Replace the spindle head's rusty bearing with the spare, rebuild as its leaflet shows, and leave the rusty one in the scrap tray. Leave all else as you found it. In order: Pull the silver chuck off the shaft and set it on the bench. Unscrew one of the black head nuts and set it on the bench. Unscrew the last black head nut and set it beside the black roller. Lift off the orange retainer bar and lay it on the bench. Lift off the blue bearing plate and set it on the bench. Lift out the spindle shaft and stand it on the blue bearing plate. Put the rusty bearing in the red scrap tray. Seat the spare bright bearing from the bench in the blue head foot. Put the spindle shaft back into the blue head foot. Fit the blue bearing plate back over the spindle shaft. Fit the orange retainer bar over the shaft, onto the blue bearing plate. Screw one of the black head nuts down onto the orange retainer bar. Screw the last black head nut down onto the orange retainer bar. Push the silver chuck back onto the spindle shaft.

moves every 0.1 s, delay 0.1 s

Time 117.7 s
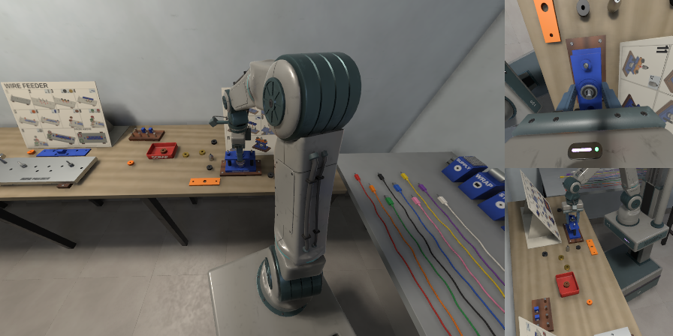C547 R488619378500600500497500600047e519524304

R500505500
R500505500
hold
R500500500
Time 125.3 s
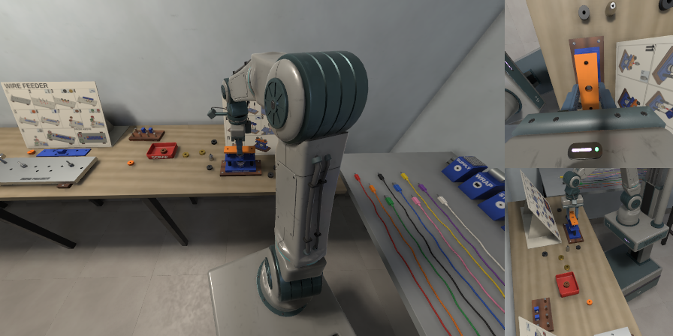C547 R488611378500600499497501600035e519523302

R500506500
R500506500
R500505500
R500505500
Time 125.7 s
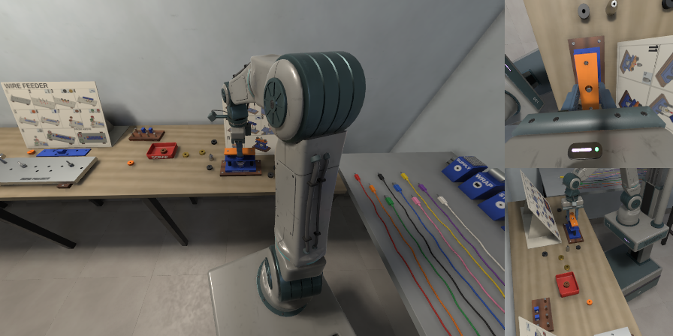C547 R488614378500600499497501600035e519523302

R500505500
R500504500
hold
hold
R500501500500500500514
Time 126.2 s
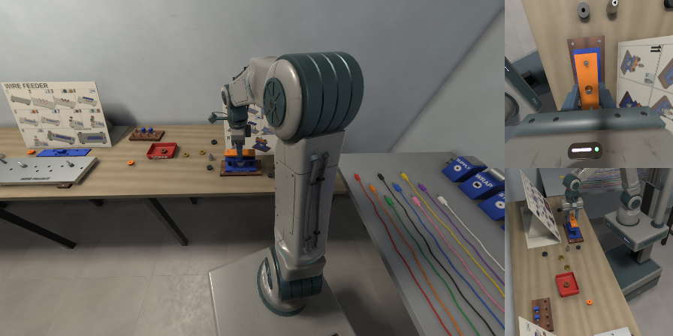C547 R488615378500600499497501600035e519524303

hold
hold
R500498500
R501488499
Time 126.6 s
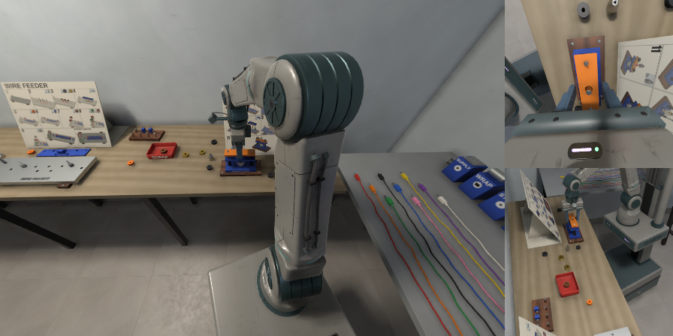C547 R488616378500600499497501600049e519524303

R504478498500500500495
R515473495
R529476490500500500490
R539494485
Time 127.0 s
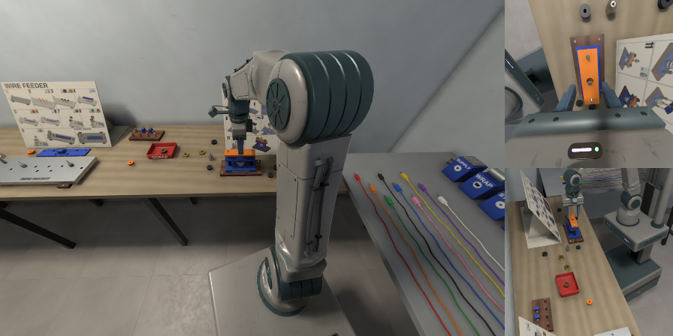C547 R491608377500600499497501600049e520522299

R543515484
R543529485
R540535486
R533540488
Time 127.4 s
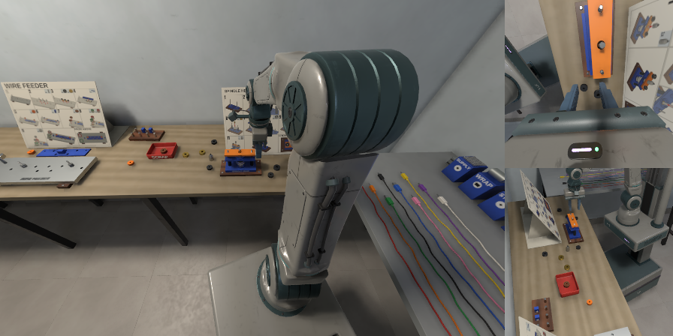C547 R509612371500600499497501600039e524520291

R525541490
R515535494
R507525497
R503513499
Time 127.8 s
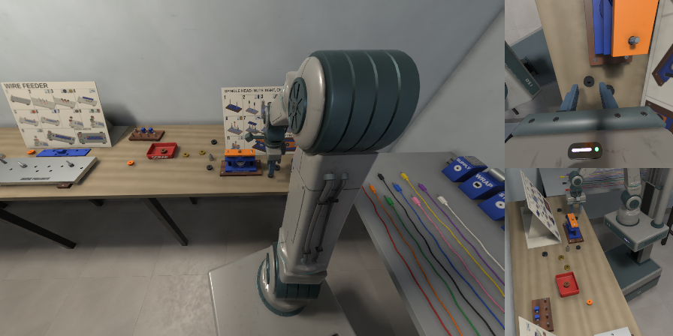C547 R520628367500600499497501600039e525521294

hold
R500500500
hold
R500501500
R500506500
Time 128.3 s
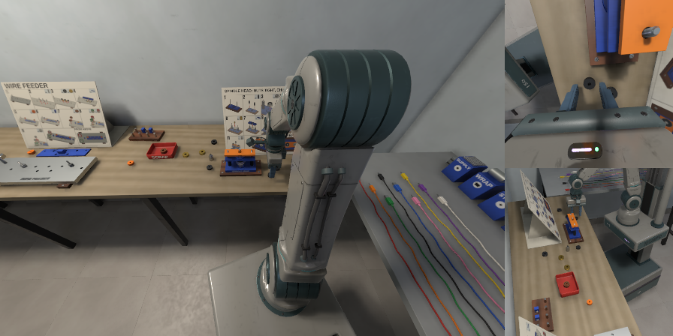C547 R520632367500600499497501600039e525521295

R500511501
R500512501
R500510500
R500507500
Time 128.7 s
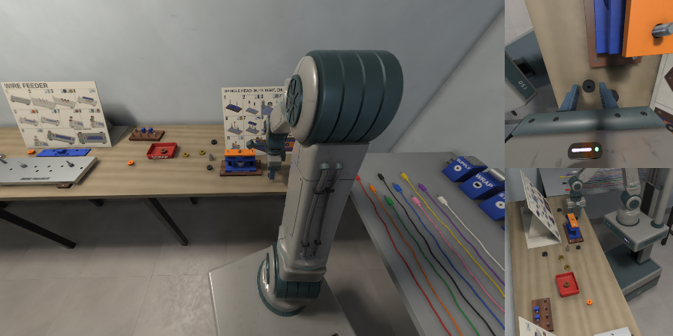C547 R520635367500600499497501600039e525522298

R500504501
R500502500
hold
hold
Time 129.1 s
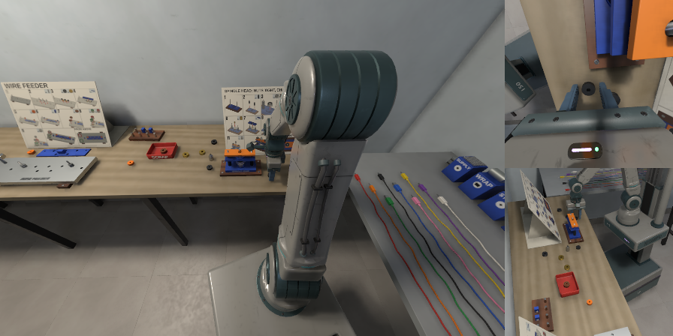C547 R520637367500600499497501600039e525522299

R500500500500500500461
hold
hold
hold
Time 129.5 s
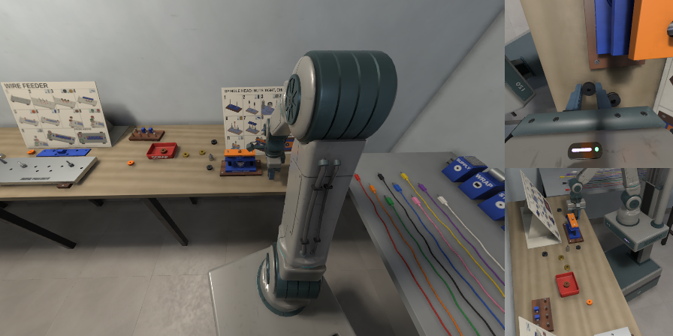C547 R520638367500600499497501600024e525522299

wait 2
R500490500
R500478500500499500500
R498465501500496500500
R495457503500490500500
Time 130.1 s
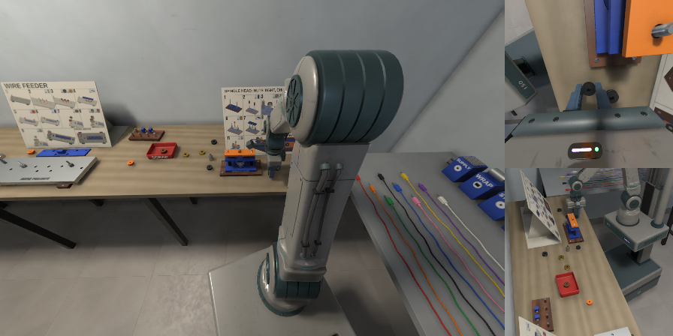C547 R520633367500600499497501600024e525522296

R489456506500477500500
R483460510500465500500
R480470513499458500500
R479479513499455500500
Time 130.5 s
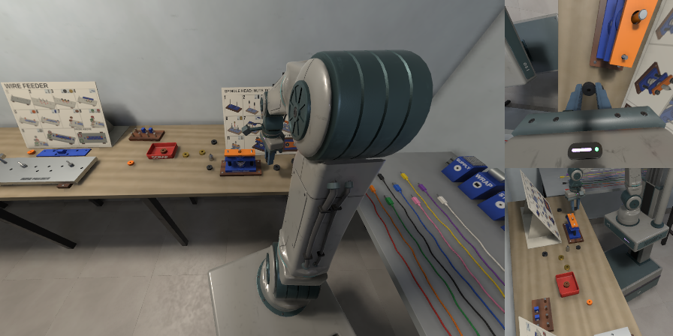C547 R516615369500600500465500594024e525520289

R478486513500454500500
R478489512500454500500
R479492512500455500500
R480495512500458501500
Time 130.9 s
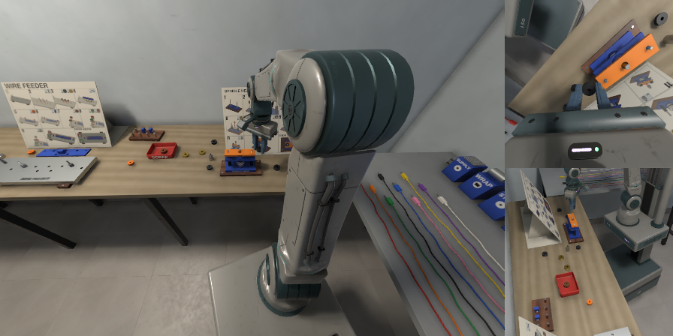C547 R507608375501600499414501551024e524521293

R485502508500469501500
R492508505500482500500
R497507502500492500500
R499503501
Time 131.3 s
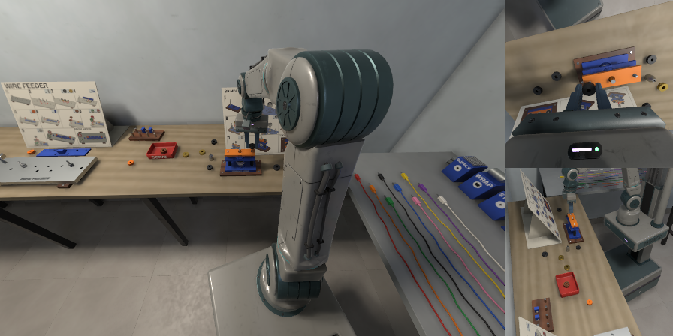C547 R500608378501600499400501506024e523522298

hold
hold
R500501500
R501503499
R501505499
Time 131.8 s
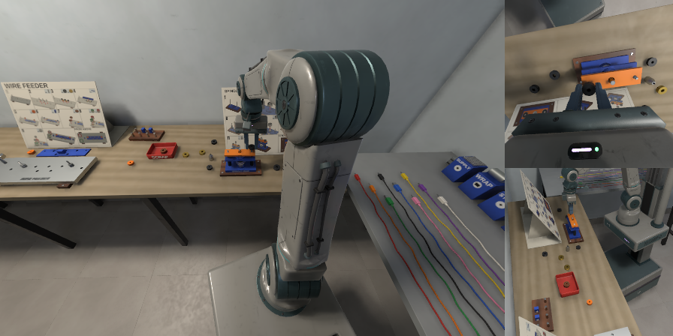C547 R500609379501600499400501504024e523522299

R500505500
R500505500
R500505500
R500504500
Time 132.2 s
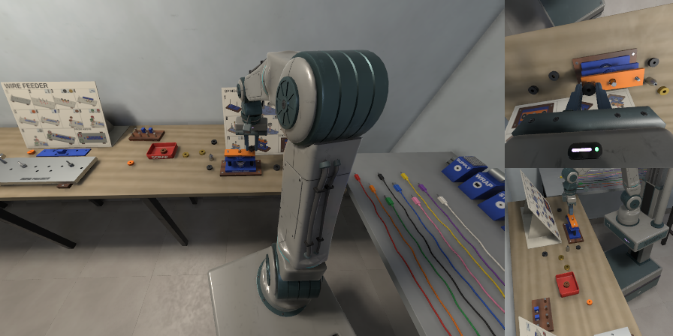C547 R500611378501600499400501504024e523522299

hold
hold
R501502499500523500500
R501502499500546500500
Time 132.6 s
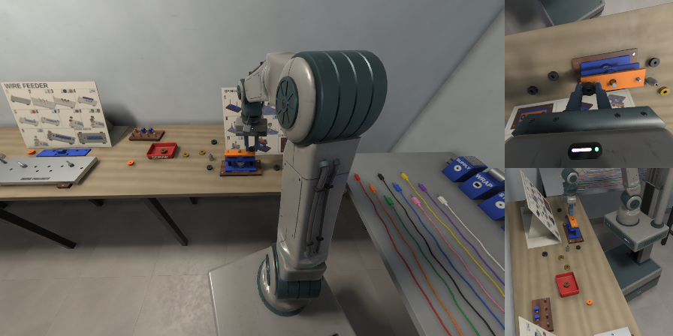C547 R500612379500600499400500504024e523522299

R501502499500556500500
R501502499500557500500
R500502499500557500500
R500502499500557500500
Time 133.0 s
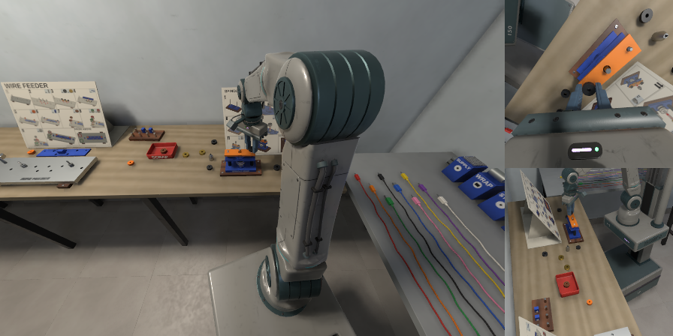C547 R500612379500600499430501571024e522522299

R500502499500557500500
R501502499500556500500
R501502499500556500500
R501502499500557500500
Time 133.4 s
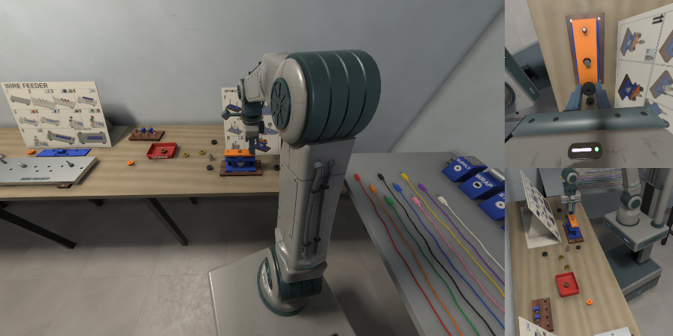C547 R500612379500600499505501600024e521522299

R501502499500557500500
R501502499500557500500
R501502499500557499500
R501502499500557499500
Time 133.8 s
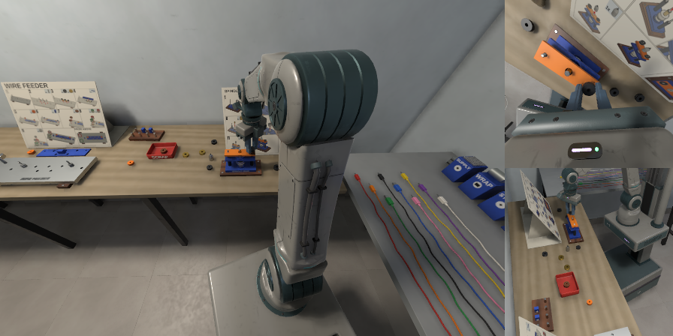C547 R500612379500600499578500563024e520522299

R501502499500557500500
R501502499500557500500
R501502499500557499500
R501502499500557499500
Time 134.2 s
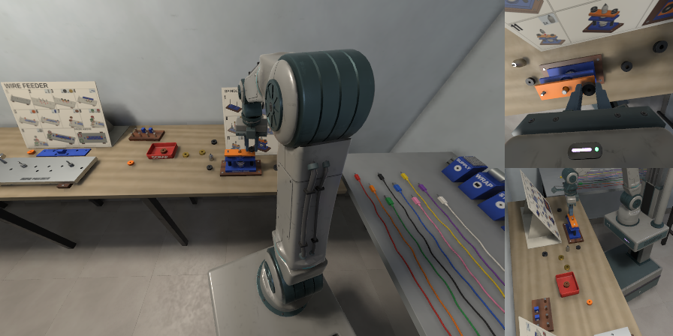C547 R500612379500600500599500484024e519522298

R501502499500556500500
R501502499500556500500
R501502499500557500500
R501501499500557500500
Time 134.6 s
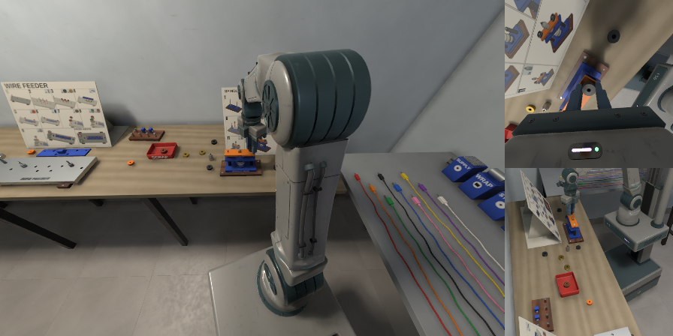C547 R500612379500600500555500416024e518522298

R501501499500557500500
R501501499500553500500
R501501499500534500500
hold
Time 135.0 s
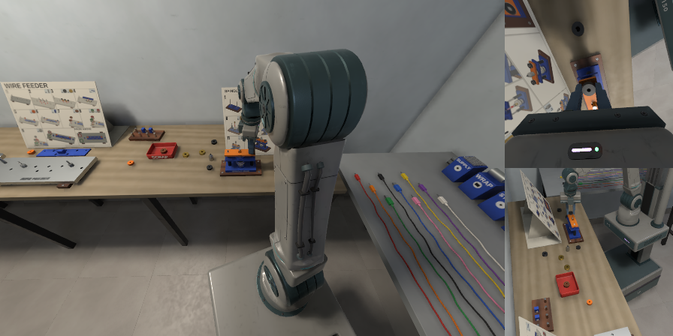C547 R500612379500600500476500403024e517522298

hold
hold
R500500500
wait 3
R500500500500500500510
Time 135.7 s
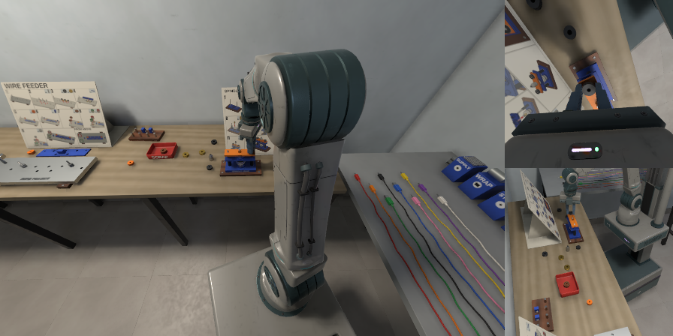C547 R500612379500600500466500406024e517522298

hold
hold
hold
R501500500500492500500
R501500499500471500500
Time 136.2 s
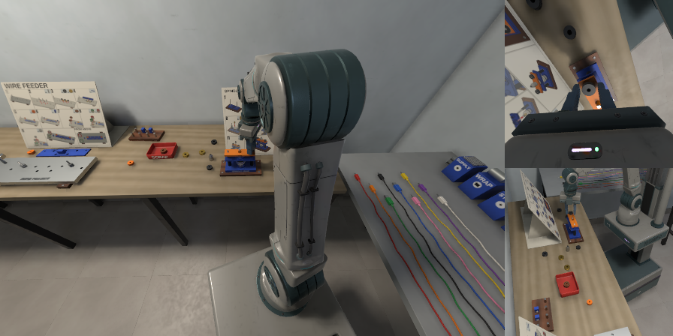C547 R500612379500600500467500405034e517522298

R500500499500452500500
R500500500500445500500
R500500500499444500500
R500500500499444500500
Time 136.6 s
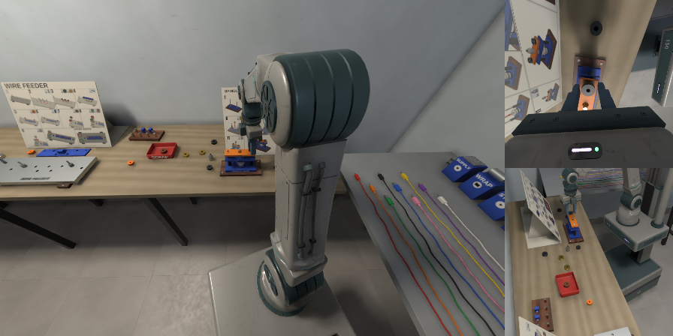C547 R500612378500600500535500406034e518522298

R500500500500444500500
R500500500500444500500
R500500500500444500500
R500500500500444500500
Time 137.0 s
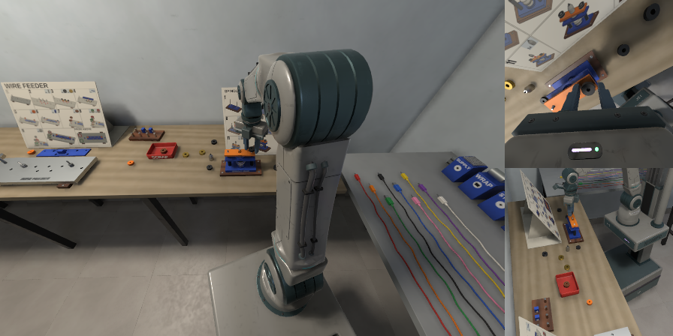C547 R500612378500600499593499464034e519522298

R500500500500444500500
R501500500500445500500
R500500500500444500500
R500500500500444500500
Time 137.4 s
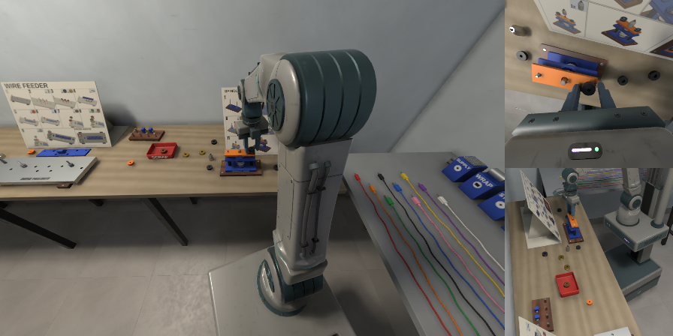C547 R500612378500600499589500545034e520522298

R500500500500444500500
R500500500500444500500
R500500500500444500500
R500500500500444500500
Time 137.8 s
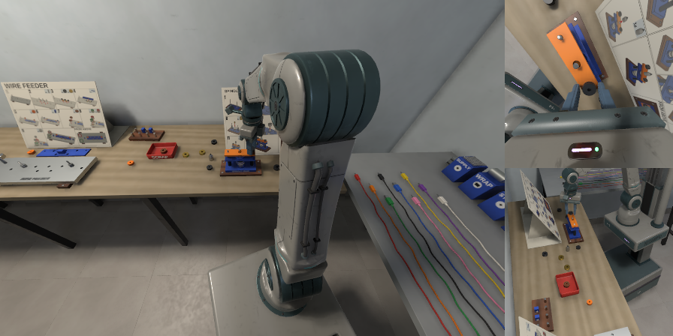C547 R500612378500600500526500596034e521522298

R500500500500445499500
R500500500500445499500
R500500500500444500500
R501500500499444500500
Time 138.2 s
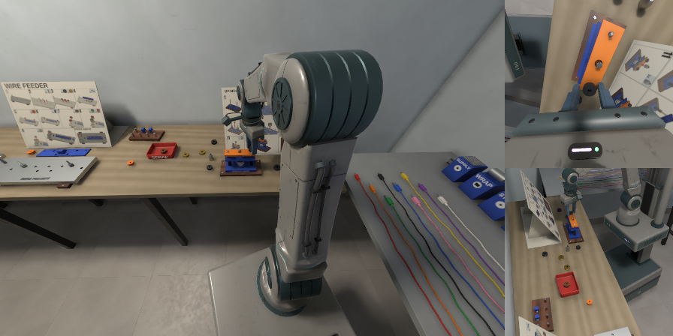C547 R500612378501600500446501584034e521522299

R500500500499444500500
R500500500500444500500
R500500500500453500500
R500500500500474500500
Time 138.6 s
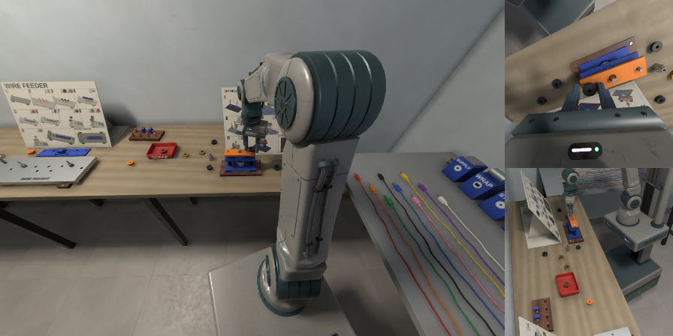C547 R500612378501600499402501518034e522522299

hold
hold
R500500500500500500466
hold
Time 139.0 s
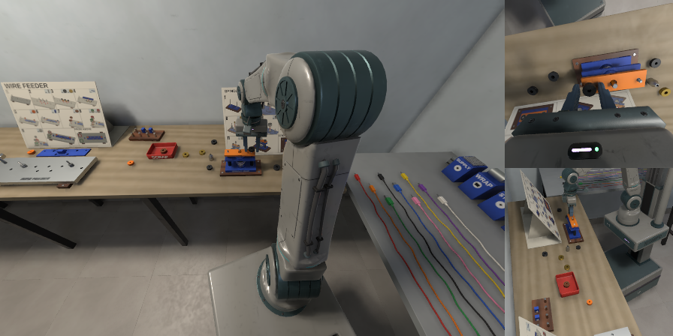C547 R500612378501600499400501504031e523522299

hold
hold
R501500500500509500500
R501500500500530500500
R501500500500548500500
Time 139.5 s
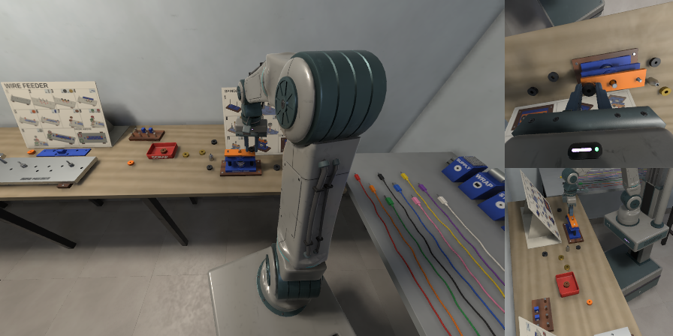C547 R500612378501600499400501509024e523522299

R501500500500556500500
R501500500500557500500
R501500500501557500500
R501500500501557500500
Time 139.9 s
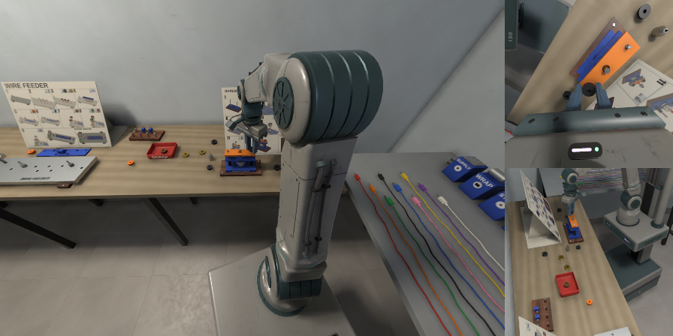C547 R500612378500600499434501575024e522522299

R501500500500556500500
R501500499500556500500
R501500499501557500500
R501500499500557499500
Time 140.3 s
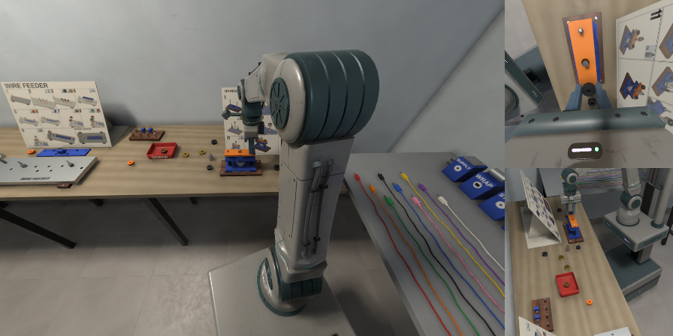C547 R500612379500600499511501599024e521522299

R501500499500557499500
R501500499500557500500
R501500499500556500500
R501500499500556499500
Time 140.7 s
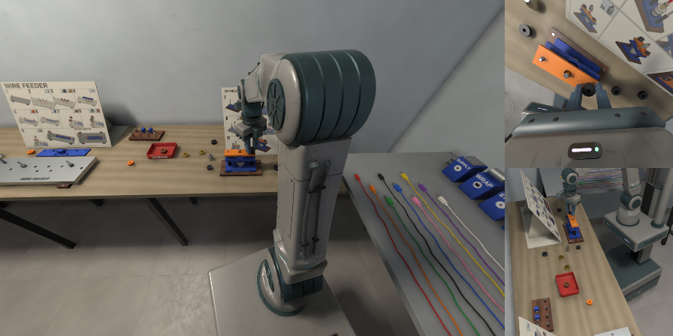C547 R500612379500600499582501557024e520522299

R501500499500557499500
R501500498500557499500
R501500498500556499500
R501500498500556499500
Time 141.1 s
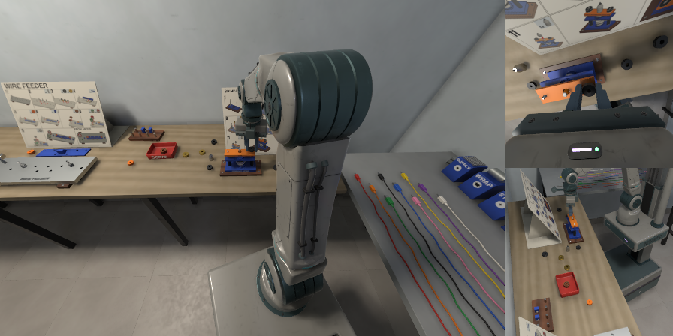C547 R500612379500600499598500478024e519522298

R501500499500557499500
R500500499500557500500
R500500499500556500500
R500500499500556500500
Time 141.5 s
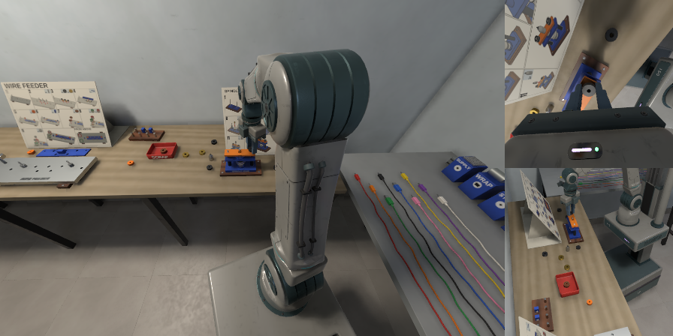C547 R500612379500600500549500413024e518522298

R500500499500556500500
R500500499500548500500
R500500499500526500500
hold
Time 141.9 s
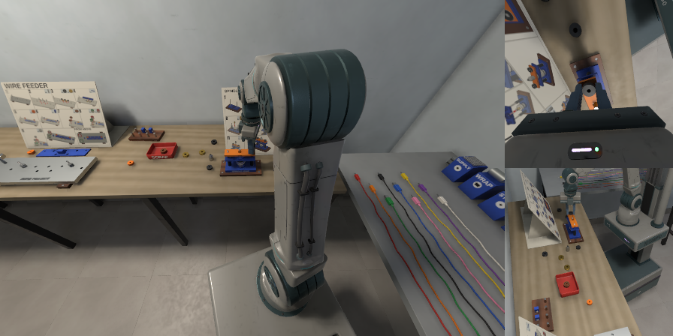C547 R500612379500600500472500404024e517522298

hold
R500500499499500500510
hold
R500499500500498500500
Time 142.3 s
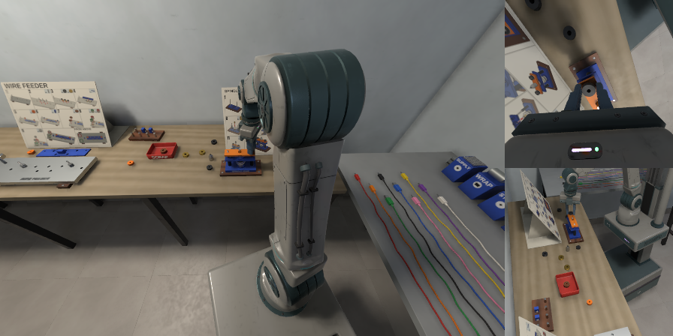C547 R500612378500600499465499406034e517522298

R500499501500481500500
R500500501500459500500
R500501500500447500500
R500500499500444500500
